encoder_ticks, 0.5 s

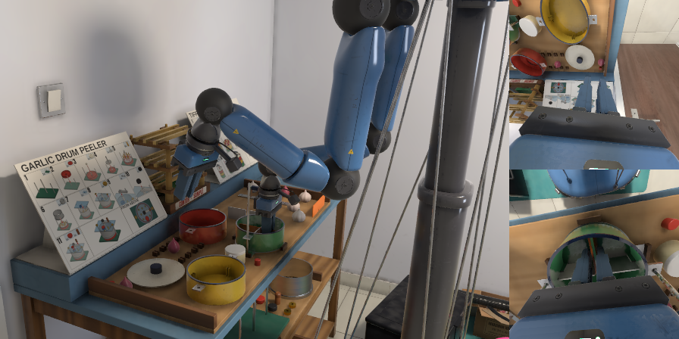R joints -30 -1 83 0 -81 29, 373 -49 831, 0 0 -100, -2 100 0, 14. L joints 35 -3 130 18 -110 -38, 409 367 1095, 39 -8 -92, 20 98 0, 14. Torso joints 831. Base. Camera -168 1253 1480, 40 -87 -30, -91 -42 3
1711,2033,2990,2048,1121,2374,14,2444,2016,3527,2248,801,1616,14,831,0,0,2048

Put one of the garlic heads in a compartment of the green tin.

1712,2016,3105,2048,1023,2372,14,2443,2016,3527,2248,801,1616,14,831,0,0,2048
